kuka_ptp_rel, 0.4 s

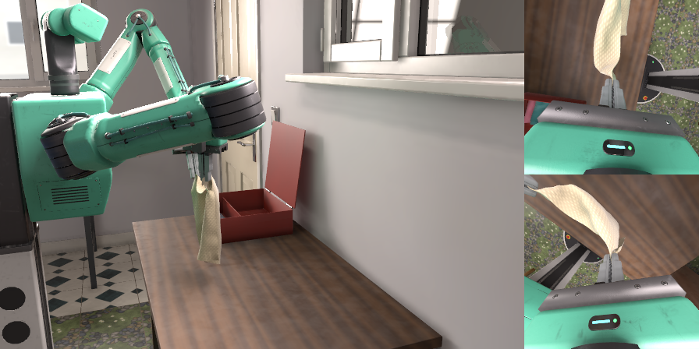R joints 109 43 -93 133 106 -83 40, 388 -125 325, 0 8 -100, 75 -66 -5, 3. L joints 145 22 -143 135 138 -19 -31, 393 55 290, 1 -42 -91, -100 -1 -1, 2. Torso joints 686. Base. Camera 130 -1332 618, 32 92 -23, 94 -33 -2

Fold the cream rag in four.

R: PTP_REL {A1 -1.60, A2 1.36, A3 -0.39, A4 0.99, A5 -2.04, A6 1.07, A7 -14.53}
R: GRIP(0.0)
L: PTP_REL {A1 1.24, A2 -2.43, A3 1.81, A4 -1.11, A5 -1.24, A6 -5.22, A7 4.10}
L: GRIP(0.1)
